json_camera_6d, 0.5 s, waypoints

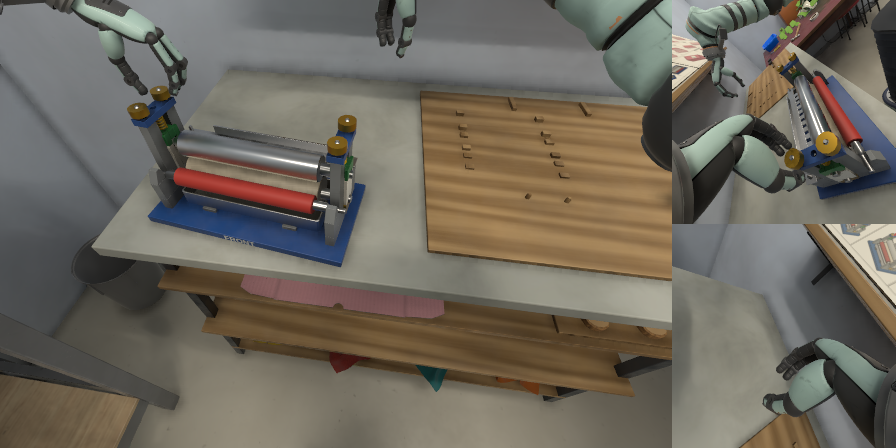R 87 -276 469, 0 62 78, -39 -72 57, 31, tips 13 18 104, 18 61 105, 4 61 105. L -256 -197 442, 0 62 78, -100 6 -5, 31, tips 13 -17 104, 18 -61 106, 3 -61 105. Base. Head 0 34. Camera 401, 0 -62 -78
{"right": {"position": [0.087, -0.276, 0.469], "rotation": [-0.919, 0.306, -0.248, -0.393, -0.719, 0.573], "gripper": 0.031, "thumb": [0.013, 0.018, 0.104], "index": [0.018, 0.061, 0.105], "middle": [0.004, 0.061, 0.105]}, "left": {"position": [-0.256, -0.197, 0.442], "rotation": [0.079, 0.779, -0.622, -0.997, 0.065, -0.046], "gripper": 0.031, "thumb": [0.013, -0.017, 0.104], "index": [0.018, -0.061, 0.106], "middle": [0.003, -0.061, 0.105]}, "base": [0.000, 0.000, 0.000], "head": [0.000, 0.601]}

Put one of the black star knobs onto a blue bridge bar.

{"right": {"position": [0.088, -0.275, 0.470], "rotation": [-0.919, 0.305, -0.248, -0.393, -0.719, 0.573], "gripper": 0.031, "thumb": [0.013, 0.018, 0.104], "index": [0.017, 0.061, 0.105], "middle": [0.004, 0.061, 0.105]}, "left": {"position": [-0.216, -0.210, 0.421], "rotation": [0.267, 0.752, -0.603, -0.964, 0.211, -0.163], "gripper": 0.031, "thumb": [0.013, -0.017, 0.104], "index": [0.018, -0.061, 0.105], "middle": [0.003, -0.062, 0.105]}, "base": [0.000, 0.000, 0.000], "head": [0.001, 0.601]}
